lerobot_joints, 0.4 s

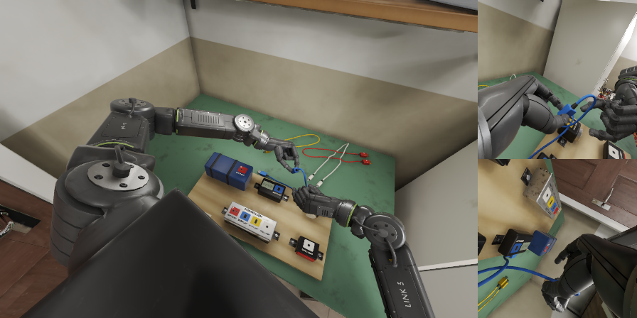R joints 19 23 -40 113 -102 57 51, 419 64 157, 61 70 -36, -78 62 -12, 22, tips 13 16 104, 12 63 106, 5 37 62, -9 34 56, -18 33 50. L joints 50 63 -75 104 145 -30 -20, 456 122 173, -33 -80 -50, -90 42 -9, 2, tips 15 -28 104, 16 -48 105, 5 -38 53, -9 -36 47, -18 -35 43. Torso joints 773. Base. Head 40 53. Camera 110 49 635, 46 39 -80, 65 -76 0
{"right_j1.pos": 19.2, "right_j2.pos": 23.5, "right_j3.pos": -40.1, "right_j4.pos": 112.9, "right_j5.pos": -101.9, "right_j6.pos": 57.2, "right_j7.pos": 50.7, "right_grip.pos": 27, "right_thumb_x.pos": 13.0, "right_thumb_y.pos": 15.6, "right_thumb_z.pos": 104.4, "right_index_x.pos": 12.4, "right_index_y.pos": 63.3, "right_index_z.pos": 105.5, "right_middle_x.pos": 5.3, "right_middle_y.pos": 36.5, "right_middle_z.pos": 62.2, "right_ring_x.pos": -8.5, "right_ring_y.pos": 33.5, "right_ring_z.pos": 55.5, "right_little_x.pos": -18.0, "right_little_y.pos": 33.0, "right_little_z.pos": 50.2, "left_j1.pos": 50.5, "left_j2.pos": 63.1, "left_j3.pos": -75.3, "left_j4.pos": 103.5, "left_j5.pos": 144.6, "left_j6.pos": -29.8, "left_j7.pos": -20.2, "left_grip.pos": 3, "left_thumb_x.pos": 15.0, "left_thumb_y.pos": -27.9, "left_thumb_z.pos": 103.6, "left_index_x.pos": 15.8, "left_index_y.pos": -47.7, "left_index_z.pos": 105.5, "left_middle_x.pos": 5.0, "left_middle_y.pos": -37.5, "left_middle_z.pos": 52.5, "left_ring_x.pos": -9.0, "left_ring_y.pos": -36.2, "left_ring_z.pos": 47.3, "left_little_x.pos": -18.5, "left_little_y.pos": -35.5, "left_little_z.pos": 43.0, "t1.pos": 773.3, "forward.pos": 0.0, "left.pos": 0.0, "turn_left.pos": 0.0, "pan.pos": 40.3, "tilt.pos": 53.2}

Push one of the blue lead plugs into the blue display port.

{"right_j1.pos": 26.7, "right_j2.pos": 19.2, "right_j3.pos": -44.6, "right_j4.pos": 110.2, "right_j5.pos": -107.5, "right_j6.pos": 60.9, "right_j7.pos": 50.8, "right_grip.pos": 27, "right_thumb_x.pos": 12.9, "right_thumb_y.pos": 15.5, "right_thumb_z.pos": 104.4, "right_index_x.pos": 12.9, "right_index_y.pos": 63.5, "right_index_z.pos": 105.3, "right_middle_x.pos": 5.3, "right_middle_y.pos": 36.3, "right_middle_z.pos": 62.5, "right_ring_x.pos": -8.6, "right_ring_y.pos": 33.6, "right_ring_z.pos": 54.8, "right_little_x.pos": -17.3, "right_little_y.pos": 33.0, "right_little_z.pos": 50.3, "left_j1.pos": 50.5, "left_j2.pos": 63.1, "left_j3.pos": -75.2, "left_j4.pos": 103.6, "left_j5.pos": 144.7, "left_j6.pos": -29.8, "left_j7.pos": -20.2, "left_grip.pos": 0, "left_thumb_x.pos": 17.7, "left_thumb_y.pos": -45.0, "left_thumb_z.pos": 96.8, "left_index_x.pos": 16.7, "left_index_y.pos": -28.4, "left_index_z.pos": 96.7, "left_middle_x.pos": 5.0, "left_middle_y.pos": -37.1, "left_middle_z.pos": 53.3, "left_ring_x.pos": -9.2, "left_ring_y.pos": -36.5, "left_ring_z.pos": 47.2, "left_little_x.pos": -18.1, "left_little_y.pos": -35.0, "left_little_z.pos": 42.9, "t1.pos": 773.3, "forward.pos": 0.1, "left.pos": 0.2, "turn_left.pos": 0.0, "pan.pos": 40.3, "tilt.pos": 53.2}
